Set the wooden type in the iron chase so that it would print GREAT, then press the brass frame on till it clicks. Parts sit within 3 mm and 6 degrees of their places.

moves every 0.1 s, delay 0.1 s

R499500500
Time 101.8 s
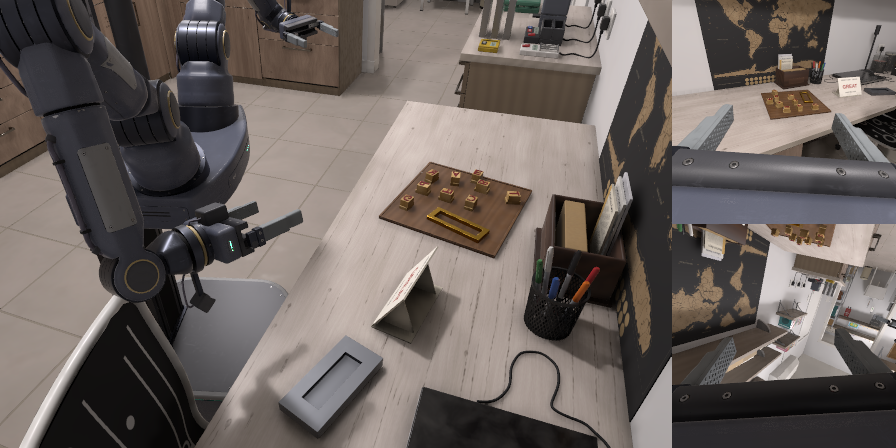C537 R479614408572507569433533567110e418540397 L491609615567507426425505434110e421542625

B503504496
L499499500 B510513485
R501499501 B519524472
B528534460
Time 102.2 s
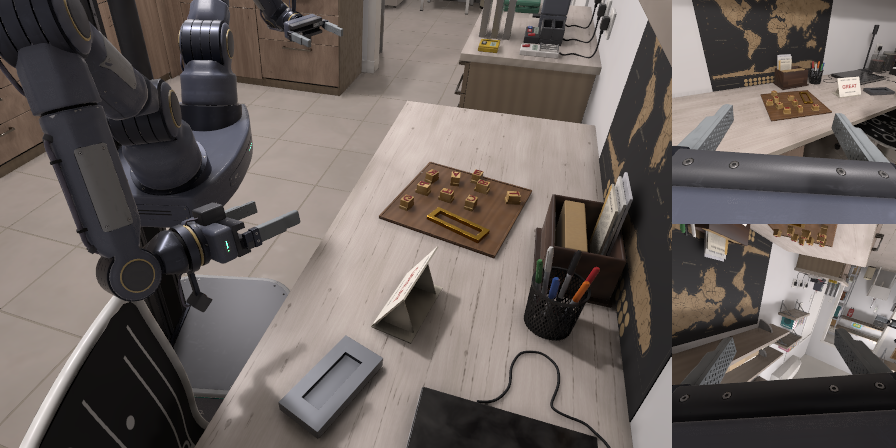C537 R478614409575507565436533570110e417540401 L499609615563507423423506437110e431541629

B534541452
B536543449
B534541450
B531538454
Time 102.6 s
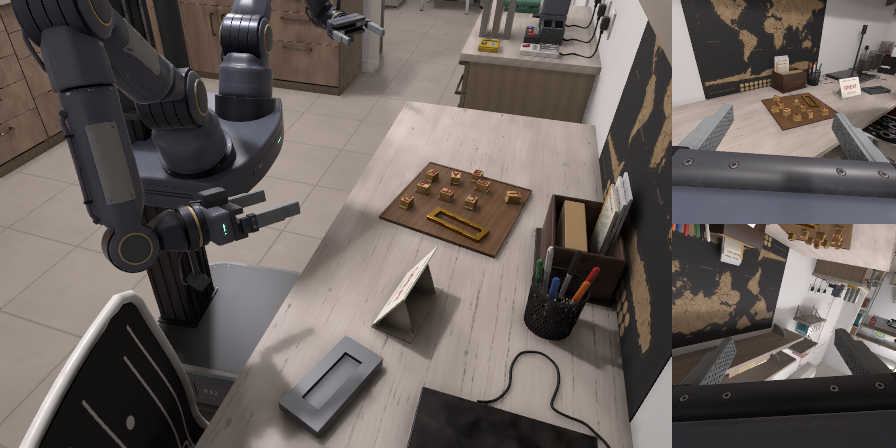C537 R479614416584507553448533579110e417540417 L531609617551507414414505449110e465541640

B524530464
B516519477
hold
hold
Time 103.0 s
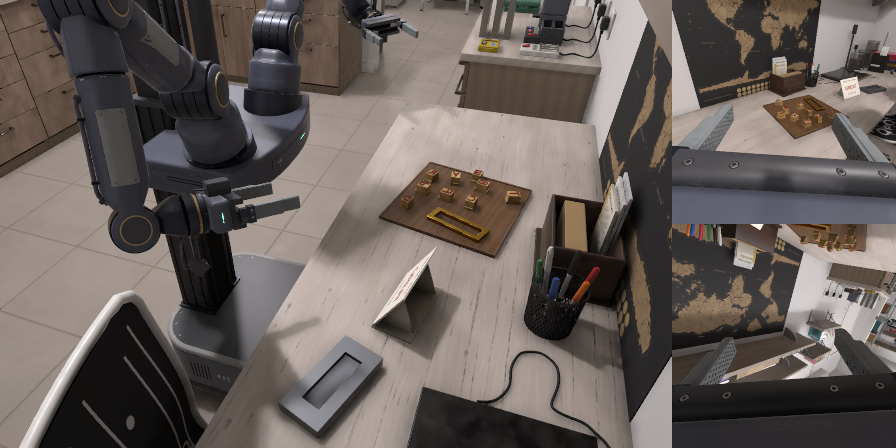C537 R481614419588507547454533582110e418540424 L547609615544507411410505456110e482541643

hold
hold
hold
hold
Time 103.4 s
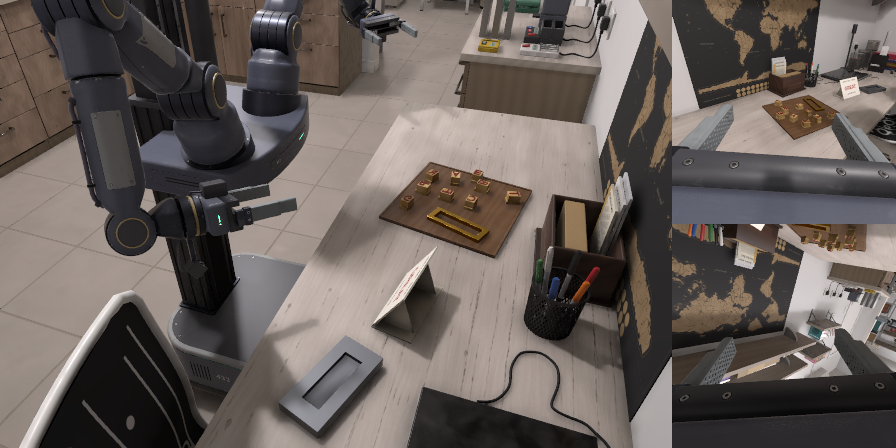C537 R480614418588507547453533582110e418540424 L546609615545507411411505456110e482541643

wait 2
L499500500
Re500500502 L499503500e500503500
R499499500e500501505 L500506500e500506500
Re500502507 L500508500e500509500
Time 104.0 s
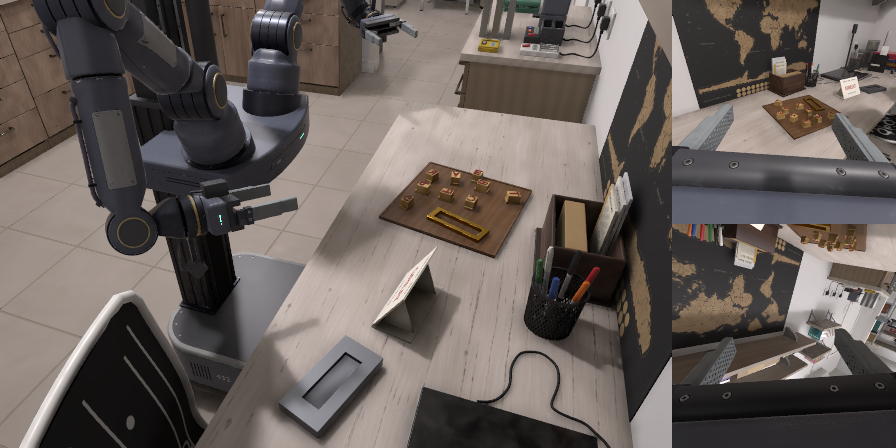C537 R480614418588507547453533582110e418540425 L546610615545507411411505456110e482543643

Re501503508 L500511500e500512500
R500499500e501505510 L499513500e500514500
Re501506512 L499516501e500516499
Re501506513 L499517501e500518499
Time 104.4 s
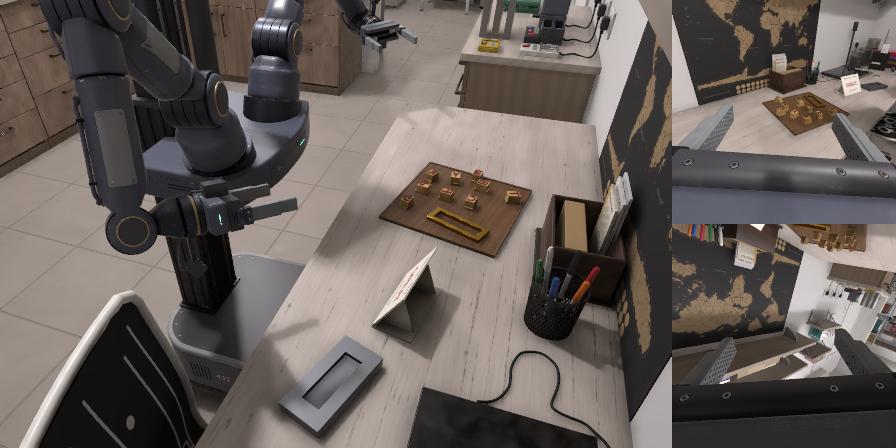C537 R480614418588507547453533582110e418542429 L546616615545507411411505456110e482549643

Re501508514 L500519500e500520500
Re501508514 L500519500e500520500
Re501509514 L499521500e500521500
Re501509514 L499520500e500521500
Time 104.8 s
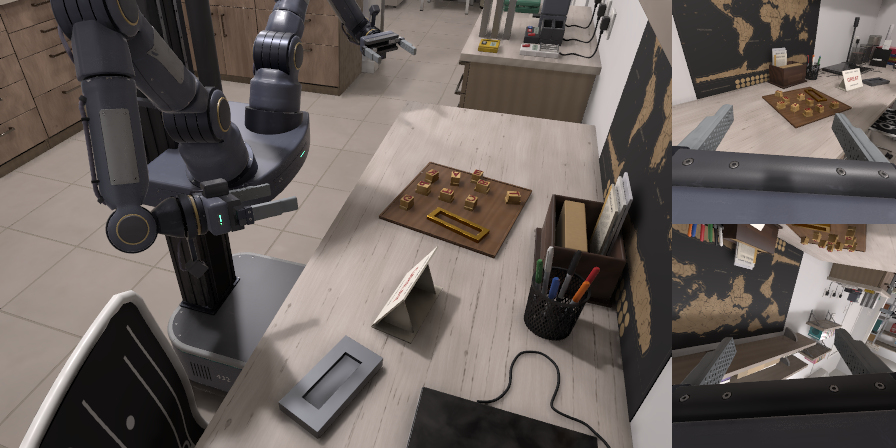C537 R480614418588507547453533582110e419546435 L546624615545507411411505456110e482558643

Re501510514 L499520500e500521500
Re501511514 L499520500e500520500
Re501511514 L499519500e500520499
Re501511512 L500517500e500518499
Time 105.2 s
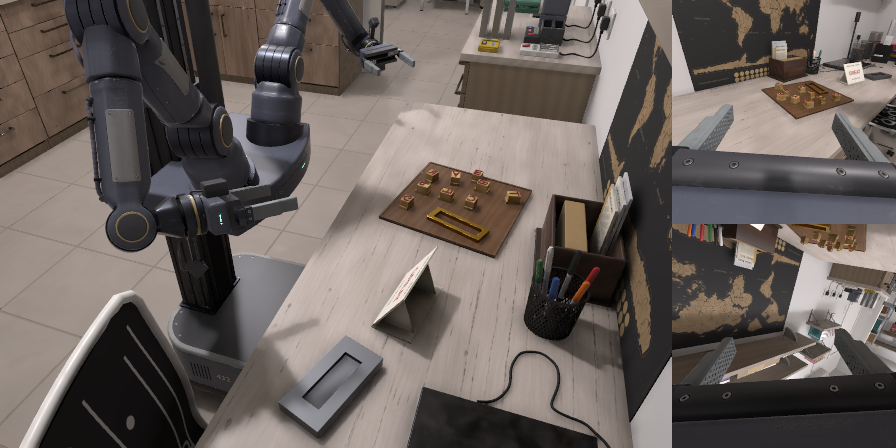C537 R480613418588507547453533582110e419550441 L546633615545507411411505456110e482567643

Re501509510 L500515500e500515500
R499500500e501508508 L500512500e500513500
Re500507506 L499510500e500511500
Re500506505 L499508500e500508500
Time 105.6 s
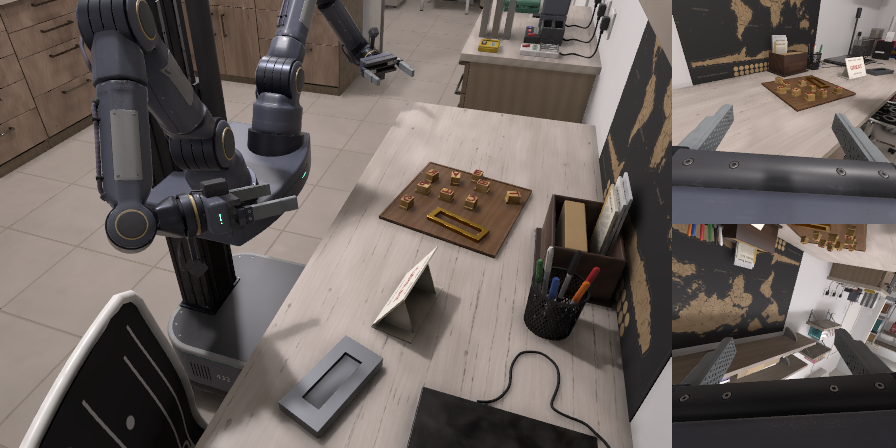C537 R480613418588507547453533582110e420554445 L546640615545507411411505456110e482573643

L499505500e500506500
hold
hold
hold
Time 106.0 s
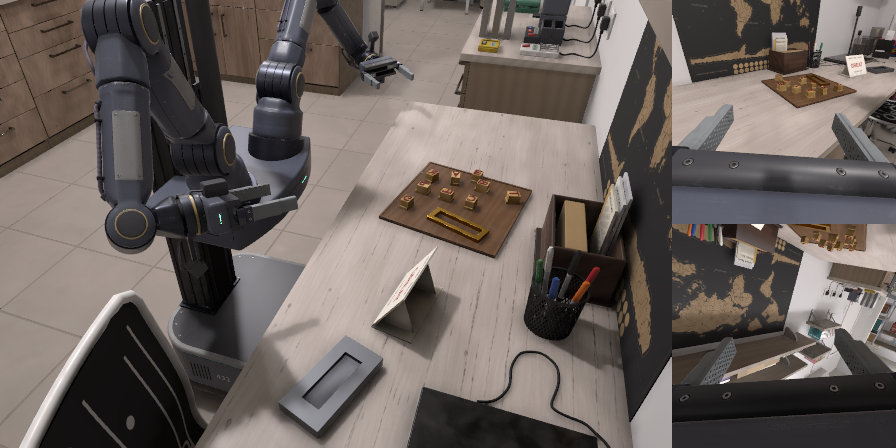C537 R480613418588507547453533582110e420555446 L546641615545507411411505456110e482574643

hold
R502502502499499501460
R505503505498497502460
R511505511496494504460
R518507516493491506500
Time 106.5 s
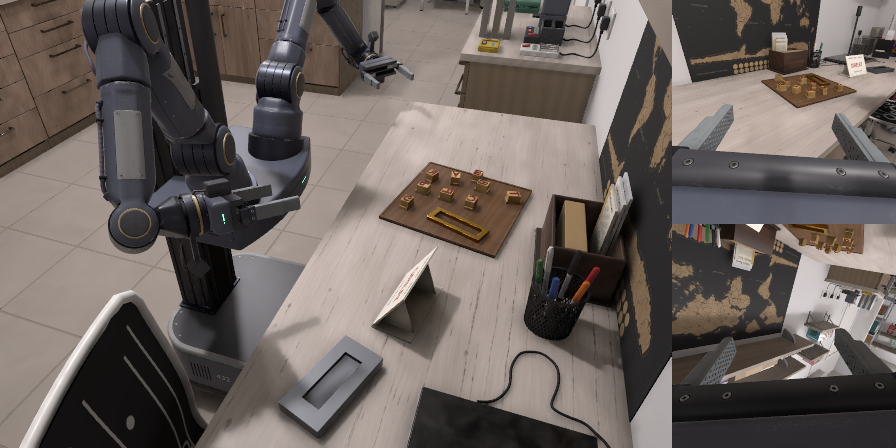C537 R482615421585511551449534579105e420555446 L546641615545507411411505456110e482574643

R526511523490487509460 L500500500
R531514528487484511460
R535515531485482511462
R537516533483481511500
